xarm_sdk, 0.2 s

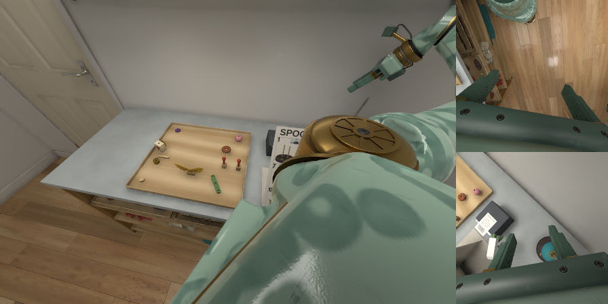R 49 -786 299, 52 -9 -85, -15 -99 1, 57. L 349 265 326, 0 0 -100, 0 100 0, 110. Base. Head -55 48. Camera 112 -64 550, 38 -55 -74, -82 -57 0
right.set_servo_cartesian([48.5, -786.1, 299.2, 179.4, -32.1, -8.5])
right.set_gripper_position(439)
left.set_servo_cartesian([349.3, 264.6, 325.6, 180.0, -0.1, -180.0])
left.set_gripper_position(850)
base.move(0.0, 0.0, 0.0)
head.move(-54.9, 48.0)

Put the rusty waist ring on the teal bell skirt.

right.set_servo_cartesian([106.0, -757.2, 276.9, 179.8, -32.5, 3.5])
left.set_servo_cartesian([349.3, 264.1, 325.8, 180.0, -0.1, -180.0])
